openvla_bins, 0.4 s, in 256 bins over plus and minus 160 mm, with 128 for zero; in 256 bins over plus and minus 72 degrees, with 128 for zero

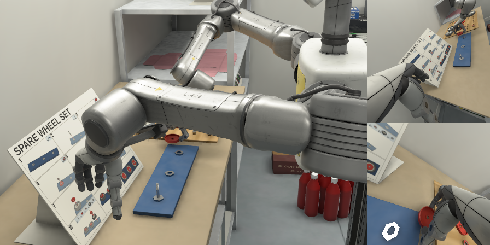R -40 54 1536, 4 91 41, -88 -17 45, 33, tips 14 16 125, 16 84 126, 7 48 72, -11 45 63. L -150 144 861, 3 91 41, 55 32 -77, 104, tips 9 10 133, 25 -112 135, 6 -113 135, -11 -113 131. Base. Camera 708, -4 -91 -41

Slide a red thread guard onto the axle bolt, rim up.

122 154 71 128 122 125 44 128 128 128 128 128 128 128 128 128 128 128 128 128 128 128 128 128 128 255 128 128 128 128 128 128 128 128 128 128 128 128 128 128 128
